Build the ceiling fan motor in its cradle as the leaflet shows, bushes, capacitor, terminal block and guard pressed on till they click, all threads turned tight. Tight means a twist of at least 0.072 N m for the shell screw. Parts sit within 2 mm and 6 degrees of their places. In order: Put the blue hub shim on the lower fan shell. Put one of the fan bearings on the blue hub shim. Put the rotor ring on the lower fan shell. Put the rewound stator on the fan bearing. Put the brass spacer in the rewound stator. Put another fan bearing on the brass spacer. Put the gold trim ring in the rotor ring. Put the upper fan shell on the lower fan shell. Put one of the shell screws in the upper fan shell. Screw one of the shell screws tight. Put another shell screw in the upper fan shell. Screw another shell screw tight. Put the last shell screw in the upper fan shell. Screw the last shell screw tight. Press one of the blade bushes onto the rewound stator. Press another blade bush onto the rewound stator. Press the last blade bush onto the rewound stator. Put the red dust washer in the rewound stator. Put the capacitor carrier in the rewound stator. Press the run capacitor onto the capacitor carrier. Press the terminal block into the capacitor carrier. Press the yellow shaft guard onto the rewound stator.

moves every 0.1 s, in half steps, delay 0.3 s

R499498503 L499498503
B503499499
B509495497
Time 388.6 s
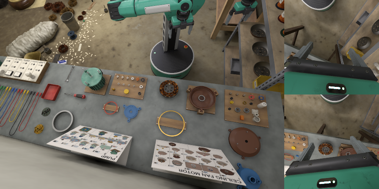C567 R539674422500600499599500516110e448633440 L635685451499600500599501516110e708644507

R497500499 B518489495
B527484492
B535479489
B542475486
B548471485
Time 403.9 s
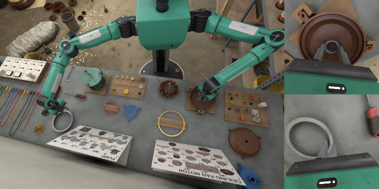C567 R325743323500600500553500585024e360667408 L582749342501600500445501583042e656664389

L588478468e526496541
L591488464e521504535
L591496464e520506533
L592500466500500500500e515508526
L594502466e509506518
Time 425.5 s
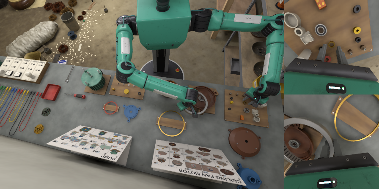C567 R549733322500600499412499453013e462658352 L655748332499600500431500573031e672668421

R546518537
R514512514
hold
R494496502
hold
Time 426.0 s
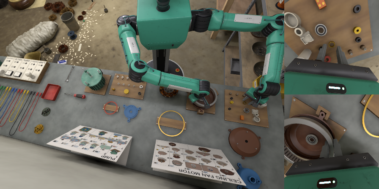C567 R564739333500600500412500453013e475662354 L655749332499600500431500573031e672668421

hold
R503502501503500492500
R503512501504500490500
R500508500
hold
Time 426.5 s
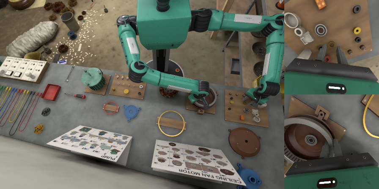C567 R564740333501600500412501452013e474663353 L655748332499600500431500573031e672668421

R500496504
R500498504
R499498503499500498500
R499496503
R499496503500500500500
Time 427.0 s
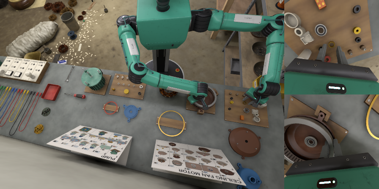C567 R564743333503600501412503452013e474665353 L655748332499600500431500573031e672668421

hold
R500494504502500499500
R500494504500500500500
hold
hold
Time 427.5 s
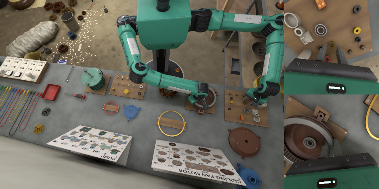C567 R564744333500600499412500453013e476665354 L655748332499600500431500573031e672668421

hold
R499498503499500498510
R499498503499500498506
R499500503
hold
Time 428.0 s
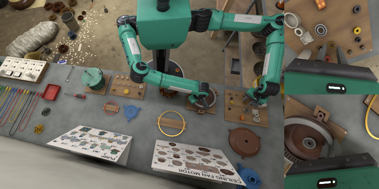C567 R564744333499600497412498452023e477664354 L655748332499600500431500573031e672668421

R498490501e507494501
R497468503
R489448509500494500500
R475436517500484500500
R460438529502474499500
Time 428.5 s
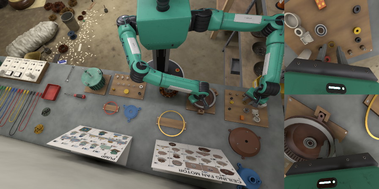C567 R565741333499600498412498452019e476662354 L655748332499600500431500573031e672668421

R447448539502470499500
R438458545502468499506
R436466548501466502500
R434472549501466502500
R434478551502466499500
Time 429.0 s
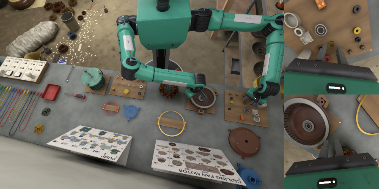C567 R553727341500600498425499434024e462652353 L655748332499600500431500573031e672668421

R432482550502468499500
R430484551503468501500
R434488549503468501500
R437492547501472502500
R447498539501480502500
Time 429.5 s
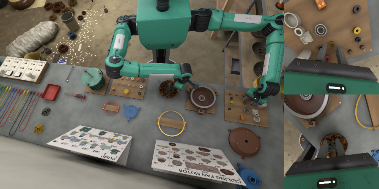C567 R535721354500600499449499414025e444647354 L655748332499600500431500573031e672668421

R462504529
R479506517
R490504508
hold
hold
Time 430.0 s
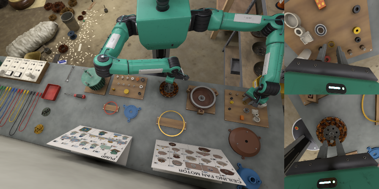C567 R523721363500600499463499407025e433646355 L655748332499600500431500573031e672668421

hold
hold
hold
R496498502
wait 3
R498508501
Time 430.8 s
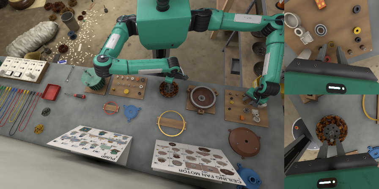C567 R523722363500600499463499407025e432646355 L655748332499600500431500573031e672668421

R498518501499500498500
R498530501e505514496
R499540503e510520494
R499546503e510526492
R499542503
R496526502
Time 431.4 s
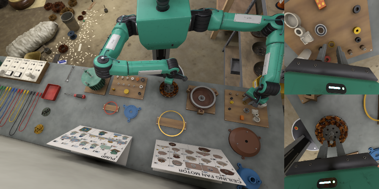C567 R523727362500600499463499407025e433649354 L655748332499600500431500573031e672668421

hold
hold
R499498503500500500475
hold
hold
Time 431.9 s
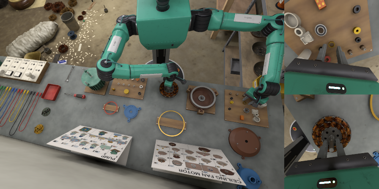C567 R523734362500600499463499407025e434653353 L655748332499600500431500573031e672668421

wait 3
R499484503
R498466501
R500440500
R501418502
R509396501 L498496505
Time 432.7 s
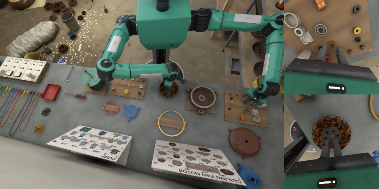C567 R523734363500600499463500407012e434652353 L655749332499600500431500573031e672668421

R523392493
R547408483
R566432477e558476500
R582452473e576486497
R586470473e583498496
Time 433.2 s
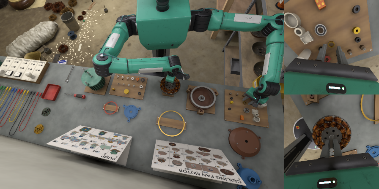C567 R526713361499600500463500407012e436641356 L655748333499600500431500573031e672668421

R588482472e590506498
R586492473e591514499
R585500471e592518503
R586508473e594522507
R584512474e595526510
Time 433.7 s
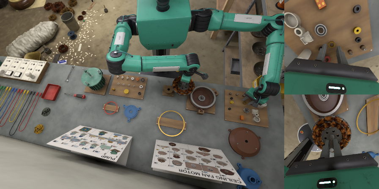C567 R550706353500600500463500407012e459642355 L655749332499600500431500573031e672668421

R583514475e595530515
R580522474e592538518
R570528475e586540521
R542528487e558532515
R510520498e524520505
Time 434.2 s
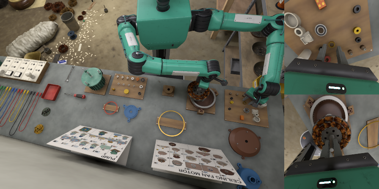C567 R574713345500600500463500407012e483650358 L655749332499600500431500573031e672668421

R494508502e509512501
R492502501e509508501
Re507506501
hold
hold
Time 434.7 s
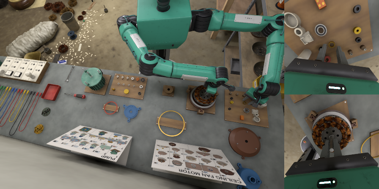C567 R582722343500600500463500407012e490655360 L655748332499600500431500573031e672668421

hold
hold
R497486503
hold
R495486504
hold
